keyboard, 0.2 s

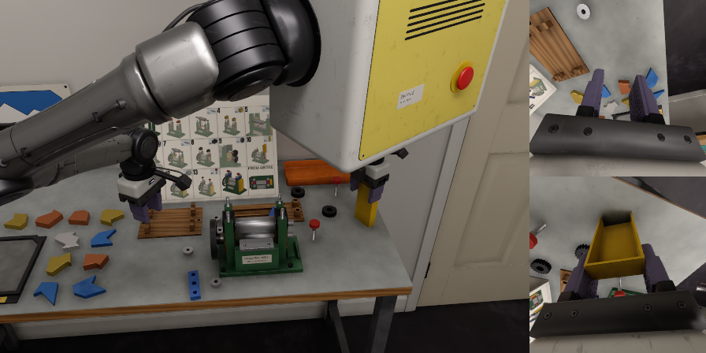R 262 720 961, 1 100 0, 57 0 -82, 56. L -265 641 788, 0 100 0, -43 0 -90, 35. Base. Camera 830, 0 57 82, 100 1 0

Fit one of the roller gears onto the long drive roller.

R> d1 z15
